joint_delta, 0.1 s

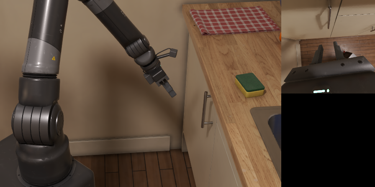R joints -35 33 -35 123 -40 14 79, 588 -52 313, 34 -42 -84, -59 -79 16, 36. Camera -480 -830 1260, 61 53 -59, 65 -76 -1

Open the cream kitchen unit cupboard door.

R434629360496487332584500
